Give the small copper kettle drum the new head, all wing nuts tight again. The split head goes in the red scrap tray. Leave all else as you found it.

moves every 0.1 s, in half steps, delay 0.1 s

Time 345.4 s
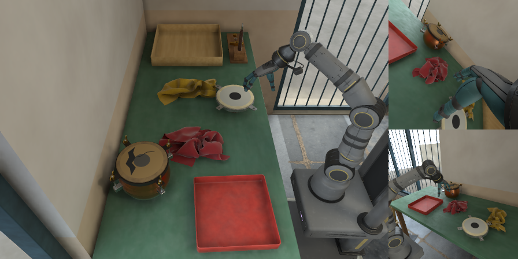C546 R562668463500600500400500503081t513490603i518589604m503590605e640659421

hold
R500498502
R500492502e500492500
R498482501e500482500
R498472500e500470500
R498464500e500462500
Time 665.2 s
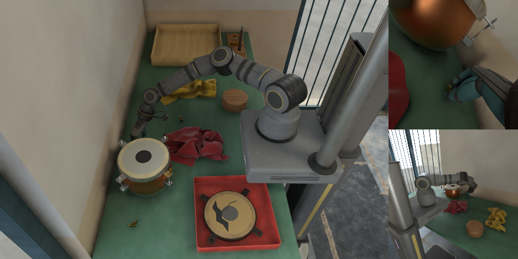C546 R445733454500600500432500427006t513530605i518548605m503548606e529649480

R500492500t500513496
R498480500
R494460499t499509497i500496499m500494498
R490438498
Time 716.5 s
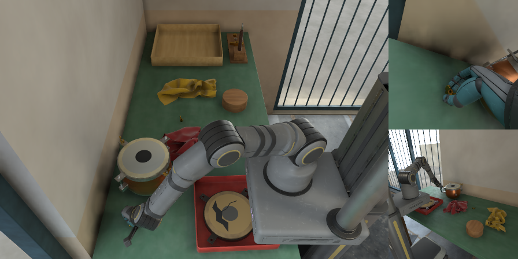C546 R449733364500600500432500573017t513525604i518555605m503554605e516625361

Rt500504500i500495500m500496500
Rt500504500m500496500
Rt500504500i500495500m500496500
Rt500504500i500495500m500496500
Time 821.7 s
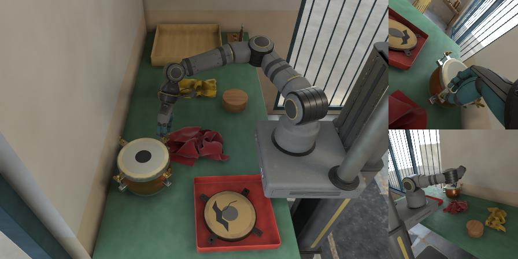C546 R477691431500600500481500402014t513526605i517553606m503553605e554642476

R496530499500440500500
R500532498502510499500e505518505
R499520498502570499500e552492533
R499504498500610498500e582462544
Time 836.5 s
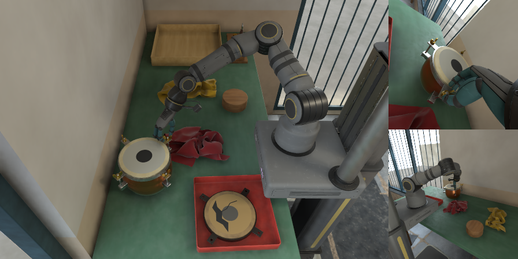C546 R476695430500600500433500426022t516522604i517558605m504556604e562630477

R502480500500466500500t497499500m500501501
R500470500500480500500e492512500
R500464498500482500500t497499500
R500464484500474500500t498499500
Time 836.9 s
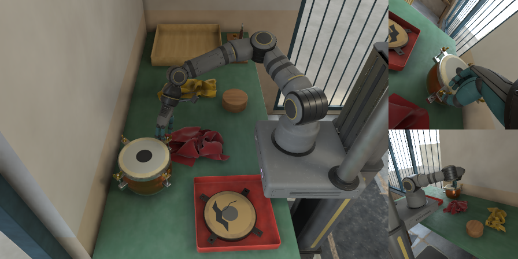C546 R476692430500600500451500413023t514522604i517558605m504557605e560634477

R503468460500464498500
R505472427500448500500
R505472400500434500500
R507482383500422500500
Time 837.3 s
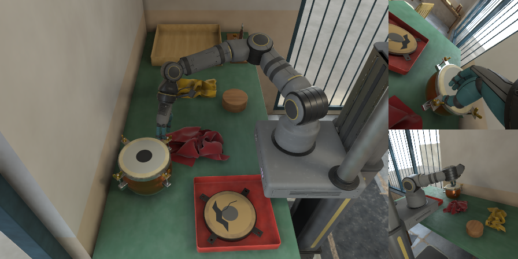C546 R477687424500600500468500405024t513521604i517558605m504557605e556635475

R507496376500420500500e407524431
R508512387500426500500e414532428
R507522403500436500500
R505522425500450500500
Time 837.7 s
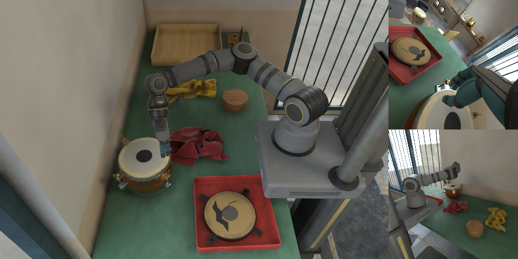C546 R478685404500600500515500401024t513521604i517558605m504557605e541638464

R505520446500462500500
R503512468500478500500
hold
hold
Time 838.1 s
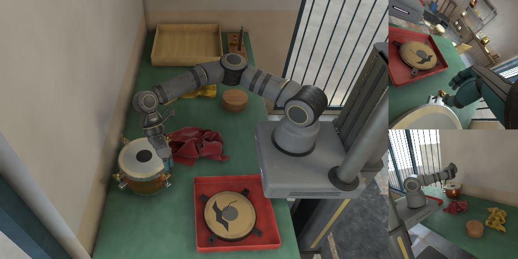C546 R479689392500600500541500409024t513521604i517558605m504557605e532642455

R500498502500500500500
hold
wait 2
R500514498t500504500i500497500m500495500
R499530496
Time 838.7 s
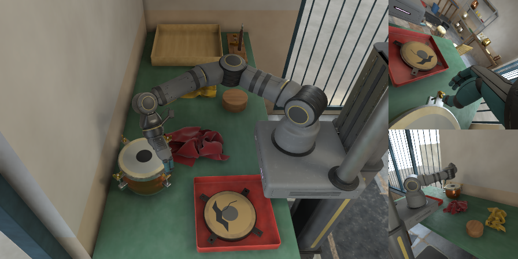C546 R479689392500600500542500409024t513521604i517558605m504557605e532641454

R499538496t500504500i500497500
R500532500500504500500t500501500m500499499
R500520500500530500500t501513496i500492498m500495498
R500508498500560500500t500501500i500500501m499500500
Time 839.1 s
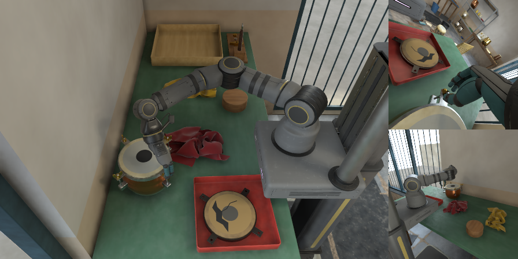C546 R479695391500600500537500407014t513527604i517553605m504552605e532644455

R500500498500576500500t501509497i500495499m500497499e543480553
R502498499498572500500t503522490i500487494m500492497
R500498498498562501500t500496502i500501501m500502501
R500498498498550501500t501494502i500505502
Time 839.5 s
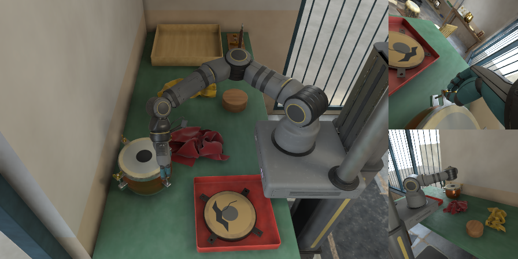C546 R479696391500600500499500400003t511533602i518544602m504552605e538641462

R500500500500532500500t503487504
Rt504488503
R501502504500504500500t504489502
Rt504490502
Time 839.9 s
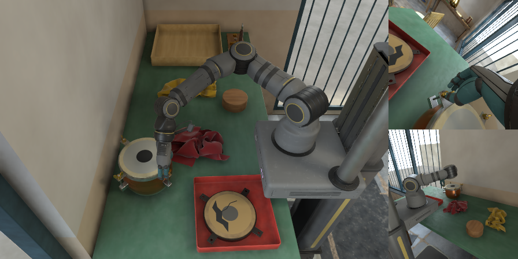C546 R479695391500600500481500402017t512524605i517553605m503555606e542636465

Rm500498499
Rt501500500
Rt499505499
R500500502500494500500t499503499i500503500m500500499
R500500502502470500500t499500499i500505500m500503499
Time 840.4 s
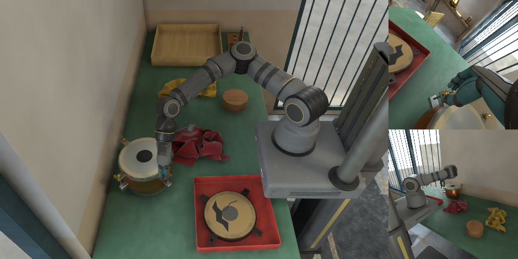C546 R479696391500600500481500402020t513522605i517553605m503555606e542636465

R499500504502442500500
R500498502500428500500m500503499
R500496502500434498500m500501500
R502488500500454498500
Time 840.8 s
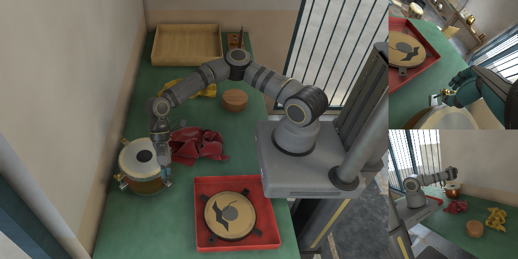C546 R479695391500600500518500402025t513521604i517558605m503558604e536642460

R502478500500472500500
R500466502500482500500
R497462505500486500500
R479466518500506500500e500494498
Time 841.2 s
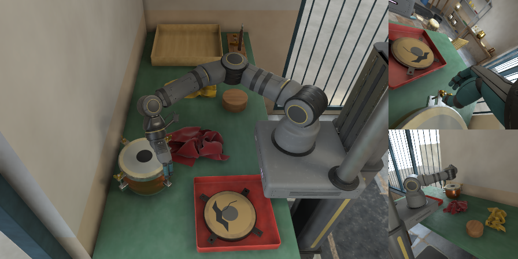C546 R479692391500600500531500405025t513521604i517558605m503558605e534642457

R461472534500534502500
R435474559501568504500
R416472577501590506500
R403478588500602508500
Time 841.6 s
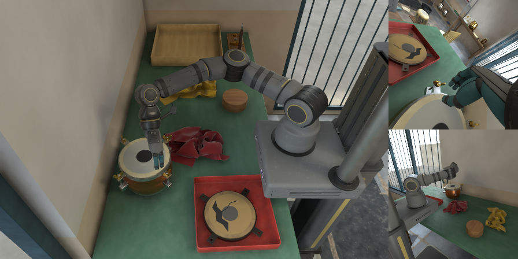C546 R471686398499600501508501400025t513521604i517558605m503558605e535639458

R398488593502608509500e528466521
R396500593504608509500e517470508
R396510591504608507500e506466491
R407518581504596507500
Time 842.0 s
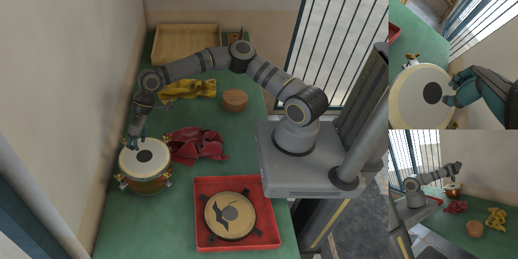C546 R453685414496600504446501416025t513521604i517558605m503558605e540634462

R420522569504584507500
R438518553504564507500
R456514539503548505500
R474506523501528502500
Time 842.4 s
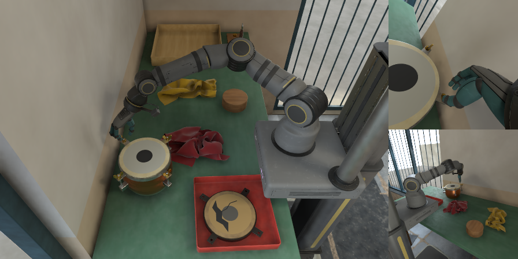C546 R440688426496600508413500450025t513521604i517558605m503558605e538628457

R489504510
hold
hold
hold
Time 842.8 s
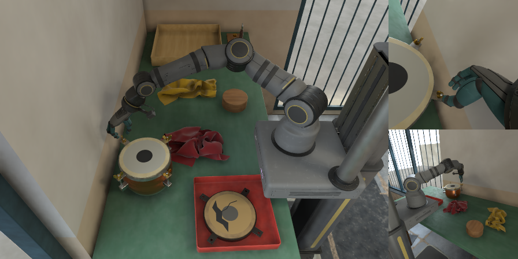C546 R437689428496600509409500458025t513521604i517558605m503558605e537627455

hold
R500516500500504500500t500503500i500497500m500498500
R502530500498508500500t500505500i500495500m500496500
R502538500
R501532502498510500500t500501500i500499500m500501500
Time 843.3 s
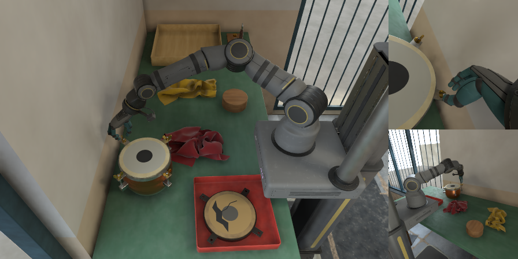C546 R438692428497600509408500461019t513524604i517554605m503556605e537628455

R498520501494532499500t501514496i500491497m500496499
R496508501488560497500t499501500i500499500m500498500e492464463
R496500499486574499500t501512496i500492497m500496499e493454451
R496498501486574499500t503523489i499485494m500492497
